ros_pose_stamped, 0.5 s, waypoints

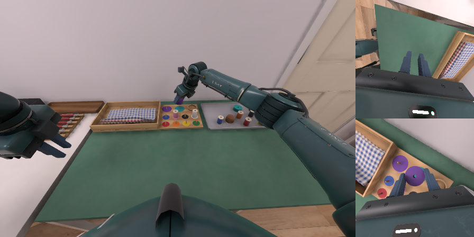R 671 -36 82, 37 33 -87, 69 -72 2, 46. L 317 311 152, 15 0 -99, 99 0 15, 18. Base. Camera 113 -4 437, 75 -3 -66, -4 -100 0
right_pose: {position: {x: 0.6708, y: -0.0356, z: 0.0818}, orientation: {x: -0.897, y: -0.361, z: -0.239, w: 0.088}}
right_gripper: {position: 0.0462}
left_pose: {position: {x: 0.3174, y: 0.3115, z: 0.1521}, orientation: {x: 0.705, y: 0.705, z: 0.053, w: 0.052}}
left_gripper: {position: 0.0182}
base: {forward: 0.0000, left: 0.0000, turn_left: 0.000}

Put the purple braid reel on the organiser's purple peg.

right_pose: {position: {x: 0.6751, y: 0.0325, z: 0.0720}, orientation: {x: -0.854, y: -0.453, z: -0.230, w: 0.111}}
right_gripper: {position: 0.0435}
base: {forward: 0.0000, left: 0.0003, turn_left: 0.000}
